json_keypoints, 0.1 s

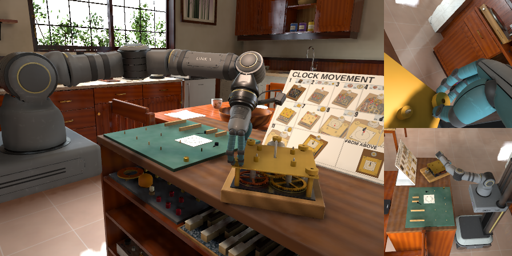R 370 -361 99, 0 0 -100, -92 -38 0, 14, tips 11 26 104, 22 51 105, 4 52 105. Base. Camera -99 -719 323, 65 71 -26, 74 -67 1
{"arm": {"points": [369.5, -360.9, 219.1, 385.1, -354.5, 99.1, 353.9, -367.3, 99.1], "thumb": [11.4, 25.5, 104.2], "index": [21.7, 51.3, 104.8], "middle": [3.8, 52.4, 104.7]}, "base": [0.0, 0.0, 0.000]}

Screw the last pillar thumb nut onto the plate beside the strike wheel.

{"arm": {"points": [368.7, -360.3, 219.6, 378.0, -356.5, 99.6, 359.5, -364.0, 99.6], "thumb": [24.6, 58.0, 87.0], "index": [16.8, 31.9, 95.7], "middle": [4.2, 38.5, 98.7]}, "base": [0.0, 0.2, 0.000]}
